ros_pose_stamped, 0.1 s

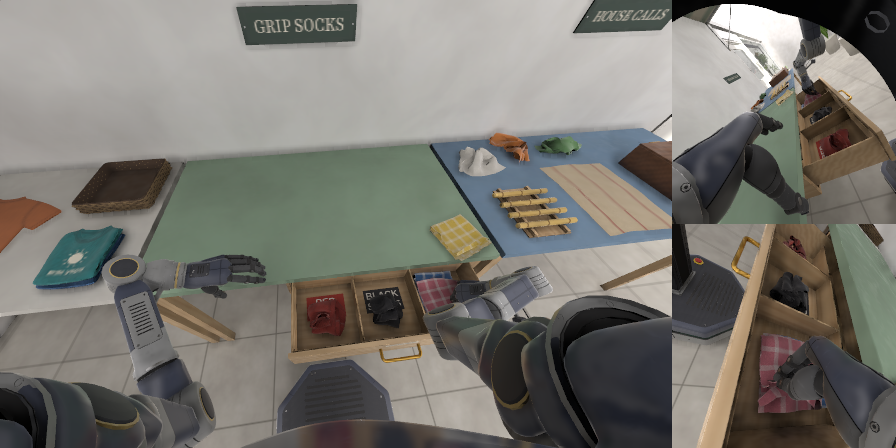R 302 -466 712, -6 -14 -99, 36 92 -15, 0, tips 13 43 124, 21 48 125, 4 51 125, -12 46 122, -28 49 109. L 370 209 918, 6 -42 -91, -11 90 -42, 96, tips 15 18 120, 21 -108 123, 4 -112 122, -12 -113 118, -28 -110 98. Base. Camera 107 -9 1492, 61 -7 -79, -12 -99 0
right_pose: {position: {x: 0.3018, y: -0.4657, z: 0.7115}, orientation: {x: -0.184, y: -0.980, z: 0.076, w: 0.014}}
right_gripper: {position: 0.0000}
right_thumb: {thumb_x: 0.0126, thumb_y: 0.0434, thumb_z: 0.1241}
right_index: {index_x: 0.0213, index_y: 0.0475, index_z: 0.1247}
right_middle: {middle_x: 0.0035, middle_y: 0.0506, middle_z: 0.1252}
right_ring: {ring_x: -0.0123, ring_y: 0.0465, ring_z: 0.1219}
right_little: {little_x: -0.0276, little_y: 0.0489, little_z: 0.1091}
left_pose: {position: {x: 0.3698, y: 0.2092, z: 0.9178}, orientation: {x: -0.062, y: 0.975, z: -0.215, w: 0.015}}
left_gripper: {position: 0.0960}
left_thumb: {thumb_x: 0.0147, thumb_y: 0.0183, thumb_z: 0.1198}
left_index: {index_x: 0.0207, index_y: -0.1077, index_z: 0.1233}
left_middle: {middle_x: 0.0037, middle_y: -0.1123, middle_z: 0.1219}
left_ring: {ring_x: -0.0124, ring_y: -0.1125, ring_z: 0.1184}
left_little: {little_x: -0.0279, little_y: -0.1096, little_z: 0.0980}
base: {forward: 0.0000, left: 0.0000, turn_left: 0.000}

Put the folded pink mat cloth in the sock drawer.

right_pose: {position: {x: 0.3033, y: -0.4764, z: 0.7100}, orientation: {x: -0.184, y: -0.979, z: 0.084, w: 0.014}}
right_thumb: {thumb_x: 0.0188, thumb_y: 0.0753, thumb_z: 0.1068}
right_index: {index_x: 0.0182, index_y: 0.0306, index_z: 0.1157}
right_middle: {middle_x: 0.0048, middle_y: 0.0404, middle_z: 0.1201}
right_ring: {ring_x: -0.0122, ring_y: 0.0472, ring_z: 0.1219}
right_little: {little_x: -0.0271, little_y: 0.0492, little_z: 0.1090}
left_pose: {position: {x: 0.3698, y: 0.2091, z: 0.9178}, orientation: {x: -0.062, y: 0.975, z: -0.215, w: 0.015}}
left_thumb: {thumb_x: 0.0146, thumb_y: 0.0186, thumb_z: 0.1194}
left_index: {index_x: 0.0210, index_y: -0.1120, index_z: 0.1204}
left_middle: {middle_x: 0.0037, middle_y: -0.1124, middle_z: 0.1219}
left_ring: {ring_x: -0.0124, ring_y: -0.1130, ring_z: 0.1186}
left_little: {little_x: -0.0278, little_y: -0.1097, little_z: 0.0979}
base: {forward: 0.0001, left: 0.0000, turn_left: 0.000}
